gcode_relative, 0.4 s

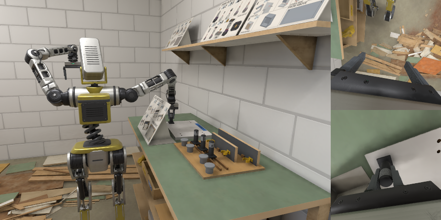R 316 -587 913, 2 -1 -100, -16 -99 0, 28. L 374 153 1246, 0 0 -100, 0 100 0, 110. Base. Camera -1356 -65 1371, 94 -26 -22, -27 -96 1

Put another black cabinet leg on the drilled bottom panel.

T1 G91 G1 X-0.2 Y-0.1 Z-0.4 A0.0 B0.0 C0.0 S40.5
